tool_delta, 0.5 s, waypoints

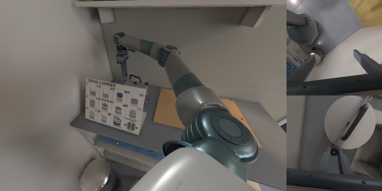R -147 394 701, 0 100 0, -18 1 -98, 24. L -496 267 -369, 0 100 0, -71 0 -70, 128. Base. Head -45 41. Camera 1461, 0 66 75, 100 0 0

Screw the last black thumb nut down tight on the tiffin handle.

R500500501500500495512 L500500500500500500500 B500500500
